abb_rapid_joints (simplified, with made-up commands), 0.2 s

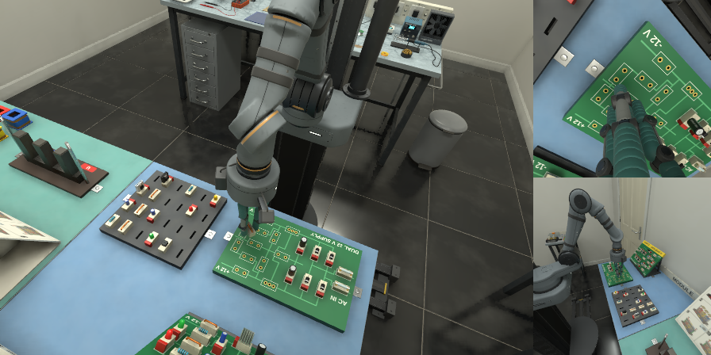R joints -24 27 19 128 -11 38 84, 484 51 875, 0 -1 -100, -100 9 0, 19. Torso joints 709. Base. Camera 843 193 1466, -65 -20 -73, -39 92 9
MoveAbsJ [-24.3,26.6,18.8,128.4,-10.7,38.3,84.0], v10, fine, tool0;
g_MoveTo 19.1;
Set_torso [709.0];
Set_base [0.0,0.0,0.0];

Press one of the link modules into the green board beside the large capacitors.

MoveAbsJ [-25.2,19.5,20.0,126.9,-10.1,38.7,67.6], v300, fine, tool0;
g_MoveTo 0.2;
Set_base [0.0,-0.1,0.0];
